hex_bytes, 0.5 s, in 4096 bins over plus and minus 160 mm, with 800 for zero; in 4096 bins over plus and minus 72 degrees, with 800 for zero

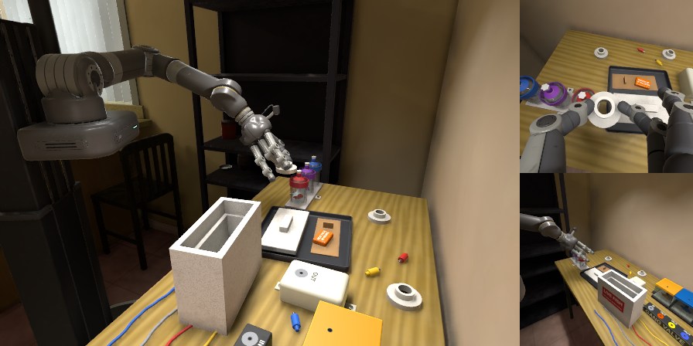R 75 298 905, 66 72 -21, -29 -3 -96, 39, tips 0 -32 176, 30 95 176, 0 30 178, -30 95 176. Base. Camera 478, 0 35 94, 100 1 0

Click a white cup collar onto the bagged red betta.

9175939338787FF783D73800800800800800800800800800800800800800800800
